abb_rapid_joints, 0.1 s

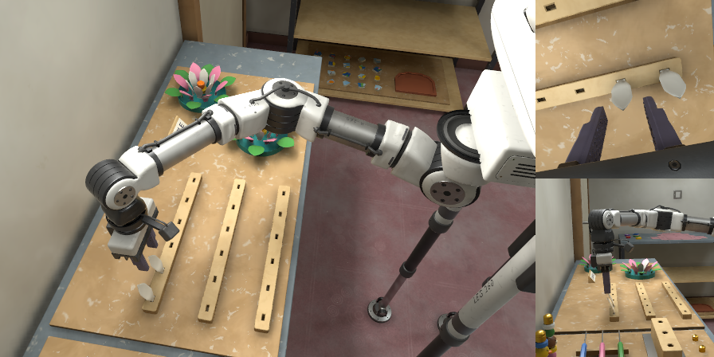R joints 17 97 -89 72 100 -96 55, 812 200 897, -7 -1 -100, 0 100 -1, 42. Torso joints 568. Base. Camera 534 580 1652, 7 -63 -77, -99 -16 4
MoveAbsJ [17.2,97.5,-89.1,71.8,99.7,-95.6,55.1], vmax, fine, tool0;
g_MoveTo 42.2;
Set_torso [567.6];
Set_base [0.0,0.0,0.0];

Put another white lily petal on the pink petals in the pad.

MoveAbsJ [17.4,97.2,-89.2,72.2,99.5,-95.3,55.4], vmax, fine, tool0;
